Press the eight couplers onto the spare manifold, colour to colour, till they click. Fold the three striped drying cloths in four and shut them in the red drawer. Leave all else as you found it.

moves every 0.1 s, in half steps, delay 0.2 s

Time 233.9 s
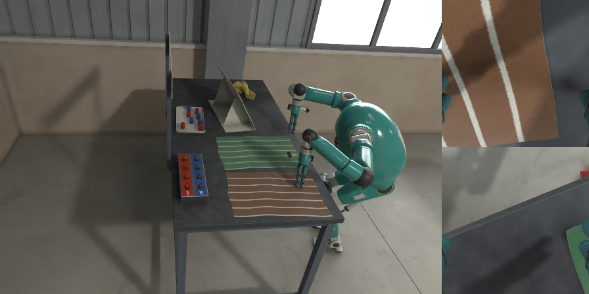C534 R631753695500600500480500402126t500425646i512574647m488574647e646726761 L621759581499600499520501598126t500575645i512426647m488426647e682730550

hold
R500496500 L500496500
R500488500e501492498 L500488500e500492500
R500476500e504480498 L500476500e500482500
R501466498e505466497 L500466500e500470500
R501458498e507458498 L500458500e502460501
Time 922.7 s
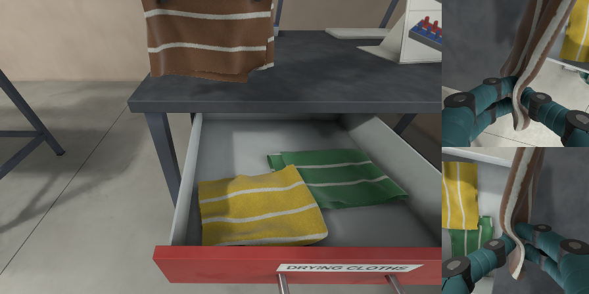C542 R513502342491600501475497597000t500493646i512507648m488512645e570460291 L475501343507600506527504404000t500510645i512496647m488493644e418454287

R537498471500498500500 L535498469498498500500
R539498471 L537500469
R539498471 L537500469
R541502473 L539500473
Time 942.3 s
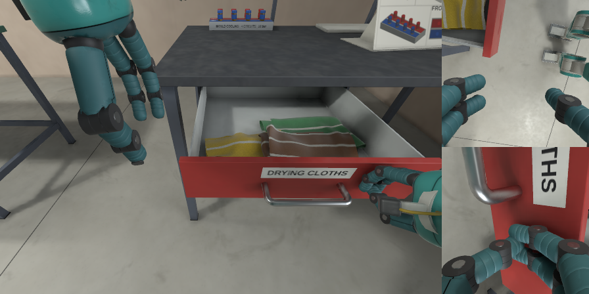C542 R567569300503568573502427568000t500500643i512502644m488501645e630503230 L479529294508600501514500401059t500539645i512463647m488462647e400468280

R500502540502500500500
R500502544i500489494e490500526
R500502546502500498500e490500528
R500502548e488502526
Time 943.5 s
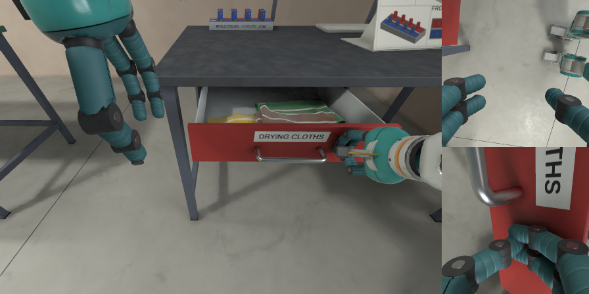C542 R567570327503564577501423564000t500499643i512502645m488501645e623505243 L478529293508600501514500401059t500539645i512463647m488462647e400468279

R500502552502500500500
R500500552504500498500t500513492
R500500550
R500502550502500500500t500514492e482498530
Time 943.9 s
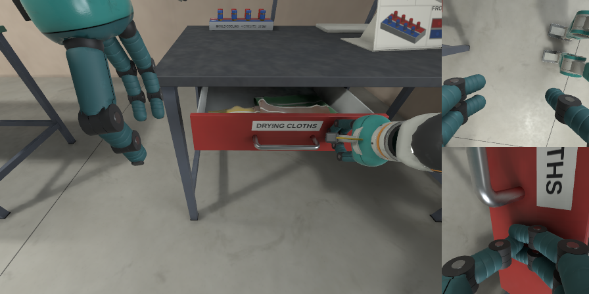C542 R567571337503562578500422562000t500499643i512502645m488501646e619506248 L478529293508600501514500401059t500539645i512463647m488462647e400468280

R500502550502500500500t500515491i500490495m500488493
R500502548502500500500
R500500548502500500500 L500500502
R500502546i500489494m500487493
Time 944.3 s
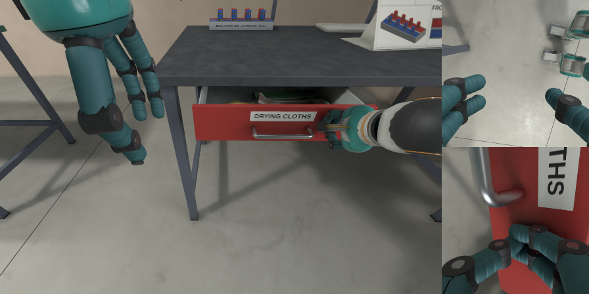C542 R567571347503561579500421561000t500499643i512502645m488501645e616506253 L478529293508600501514500401059t500539645i512463647m488462647e400468280

R500502542502500498500t500516490
R500502538
R500502534502500500500
R500502532t500516490m500486493
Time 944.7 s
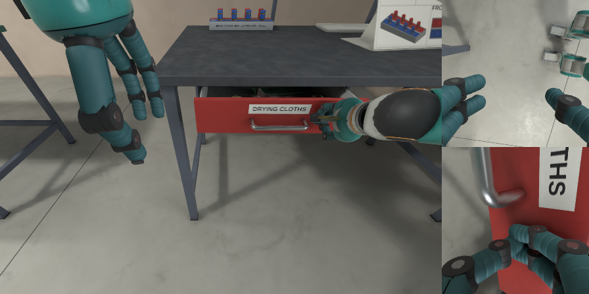C542 R567571355503560580499420560000t500499643i512502644m488501645e611507257 L478529294508600501514500401059t500539645i512463647m488462647e400468280

R500500528i500488494
R500500524
R500500520t500515491i500490495m500487493
R500500514502500500500m500488493
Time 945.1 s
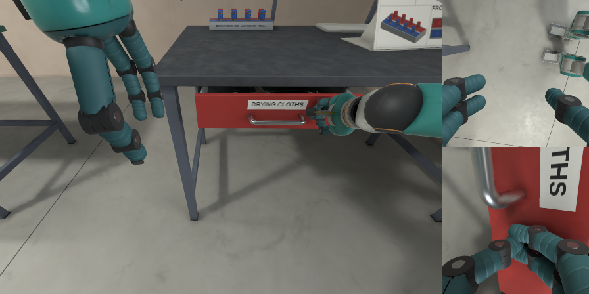C542 R567571360503559581499419559000t500499643i512501644m488501646e609507260 L479529294508600501514500401059t500539645i512463647m488462647e400468280

Rt500514492i500491495
hold
Rt500515491i500490495
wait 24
R500500506
R500500510e494492512
R500500514
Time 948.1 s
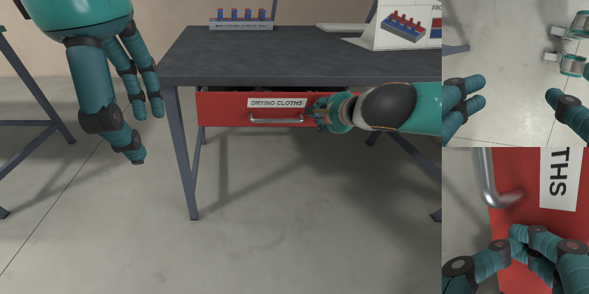C542 R567571362503558581499419558000t500499643i512502645m488501645e608508260 L479529294508600501514500401059t500539645i512463647m488462647e400468280

R500500516
R500500516t500514492i500491495
R500500516
R500500516
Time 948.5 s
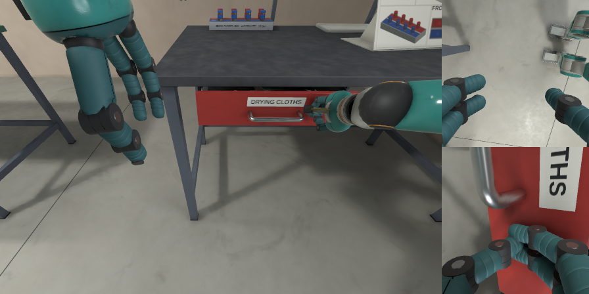C542 R567571364503558581499419558000t500499643i512501645m488501645e606507262 L478529294508600501514500401059t500539645i512463647m488462647e400468280

R500500516m500488494
R500500514
R500500514
R500500516t500513492m500489494
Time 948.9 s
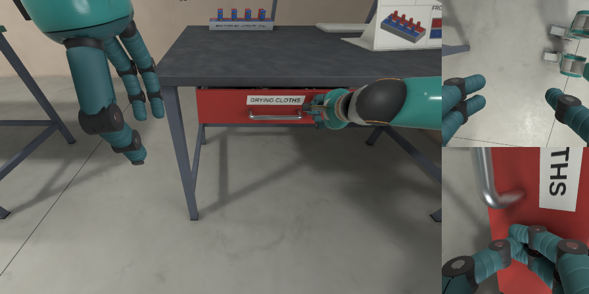C542 R567571366503558581499419558000t500499643i512501645m488501645e605507264 L479529294508600501514500401059t500539645i512463647m488462647e400468280

R500500516i500492495
R500500516t500514492i500491495
R500500514t500515491i500490495m500487493
R500500514t500516490i500489494
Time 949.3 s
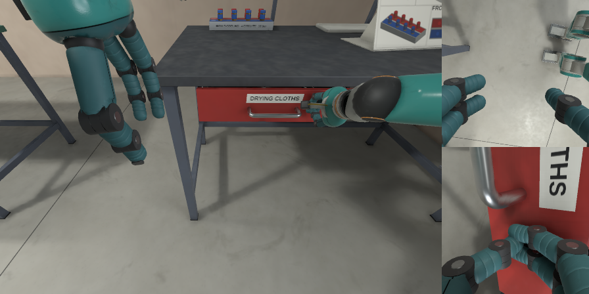C542 R567571369503558581499419558000t500499643i512501644m488501646e603507265 L479529294508600501514500401059t500539645i512463647m488462647e400468280

R500500516t500515491i500490495
R500500516
R498500516t500516491
R498500514
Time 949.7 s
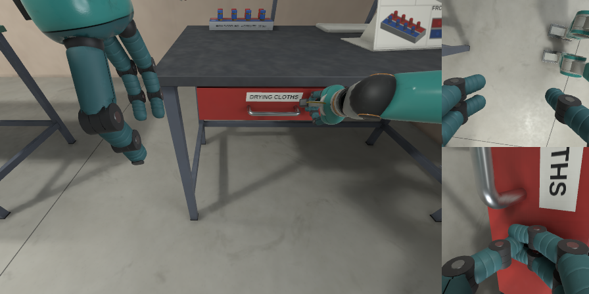C542 R567571371503558581499419558000t500499643i512501644m488501646e601506266 L479529294508600501514500401059t500539645i512463647m488462647e400468280

R500500514t500515491
R500500500t500513492i500492496m500489494
Rt500513493
R500502502
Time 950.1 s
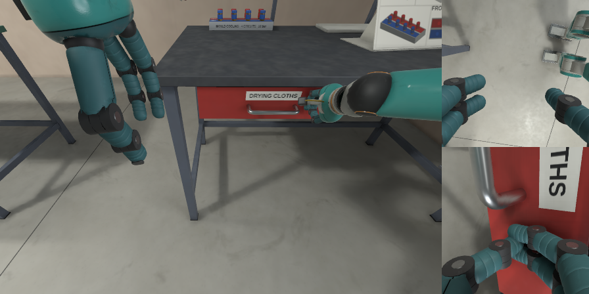C542 R567571373503558581499419558000t500499643i512501644m488501645e601506267 L478529293508600502514500401059t500539645i512463647m488462647e400468280

Rt500513492
Rt500513493
hold
hold
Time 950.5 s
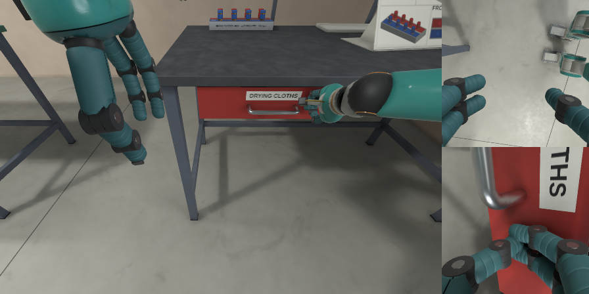C542 R567571372503558581499419558000t500500643i512502645m488501645e601506267 L479529293508600501514500401059t500539645i512463647m488462647e400468280

Ri500492496m500490495
Rt500512493
hold
Rt500511494i500493496m500491495
Ri500492496m500490495
Rt500512493
hold
hold
Rm500490494
hold
Rm500489494
Rt500514492i500490495m500488494
Rt500515491m500487493
Rm500488494
Rt500513492
Rt500514492
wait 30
R502500488498500498500
R502498472
R504498452496500500500t500513492i500490495m500489494
R509498440496500500500i500491495
R506498448i500490495m500488494
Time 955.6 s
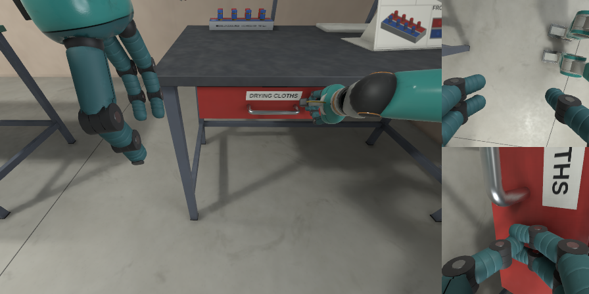C542 R567571368503559581499419559000t500500643i512502645m488501645e605506263 L479529294508600501514500401059t500539645i512463647m488462647e400468279

R504498464
R500500482498500500500t500514492
R500500494
hold
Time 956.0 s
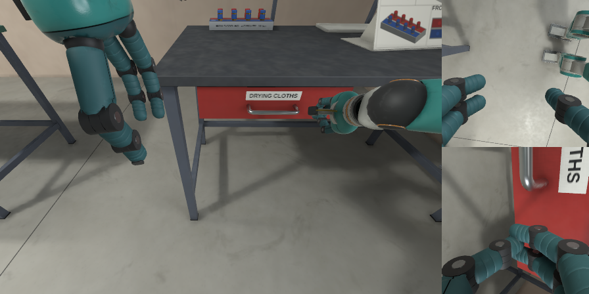C542 R568570358503560580499420560000t500500643i512502645m488501646e611506259 L478529294509600501514500401059t500539645i512463647m488462647e400468280

Rt500513492
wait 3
R504492486496500500500e514484500
R508484468492500500500t500506495i500496497m500495496e528470494
R512472452486500500500t500486502i500514502m500514501
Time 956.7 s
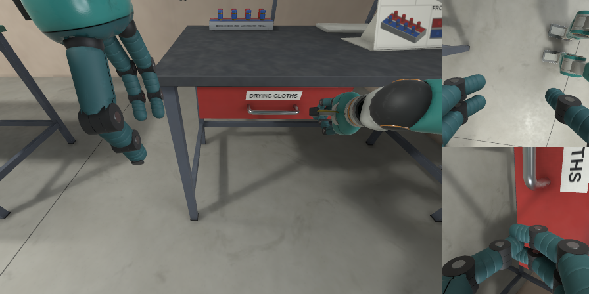C542 R568570358503561579499421561000t500500643i512502645m488501646e612505259 L479529294508600501514500401059t500539645i512463647m488462647e400468280

R517466440480500502500t500471503i500529502m500532501
R519464436478498502500t500466503i500534502m500529502
R521462436478498502500t500471501m500526500
R521456440474500500500m500514500
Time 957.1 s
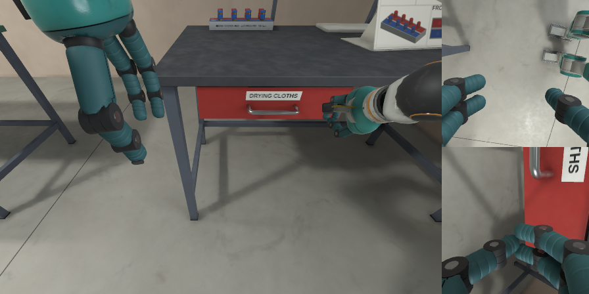C542 R572564346503570572499428570019t500483645i512519647m488519647e621495255 L478529293508600501514500401059t500539645i512463647m488462647e400468279

R523452444472500500500
R524448448470500502500t500498500
R528446450468500502500
R528442452468498502500e520426488
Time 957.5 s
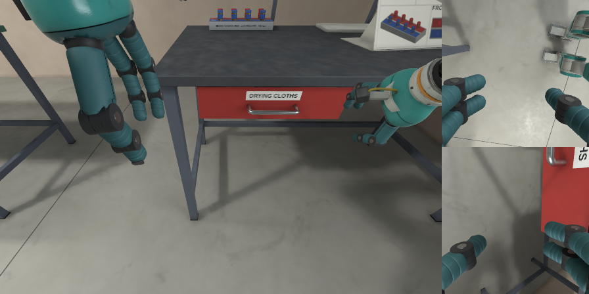C542 R576555333502582558499442582059t500461645i512537647m488537647e628482252 L478529294509600501514500401059t500539645i512463647m488462647e400468280

R528442454468498502500e516430488
R528444454468500502500
R526446454468500502500
R520454462474500500500
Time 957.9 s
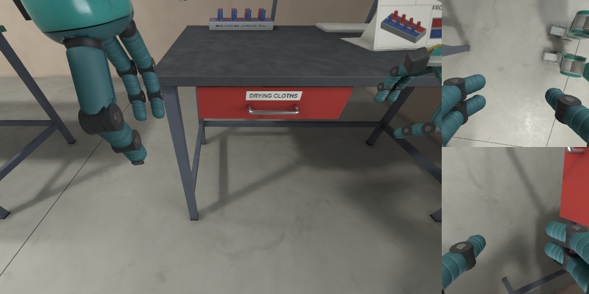C542 R583543322501593538500462593060t500461646i512538647m488538647e632467248 L479530293508600501514500401059t500539645i512463647m488462647e400468280

R514466474480500500500
R508482486
hold
hold
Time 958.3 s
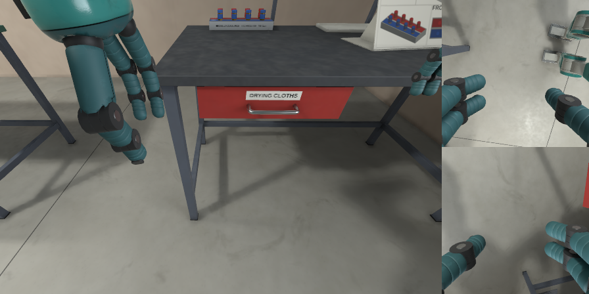C542 R587534315501598522500478598060t500461646i512538647m488538647e633461246 L478529294508600501514500401059t500539645i512463647m488462647e400468280

hold
hold
hold
hold
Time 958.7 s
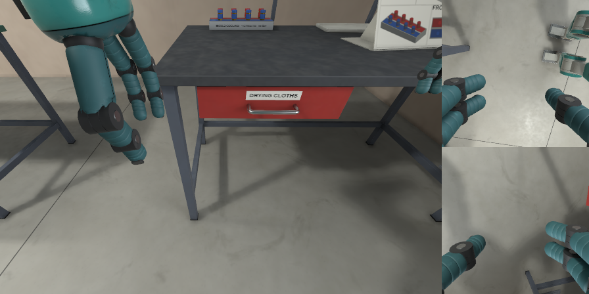C542 R587534315501598521500479598060t500461646i512538647m488538647e633461246 L479529294508600501514500401059t500539645i512463647m488462647e400468280

hold
hold
hold
hold
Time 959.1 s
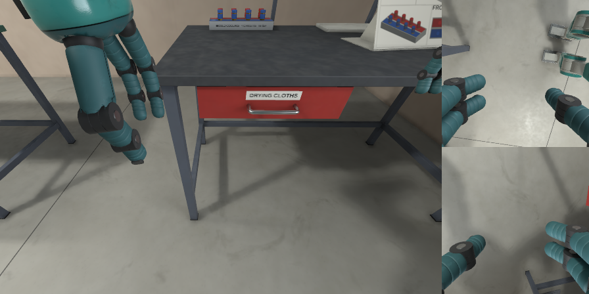C542 R587534315501598521500479598060t500461646i512538647m488538647e633461246 L479529294508600501514500401059t500539645i512463647m488462647e400468280

done
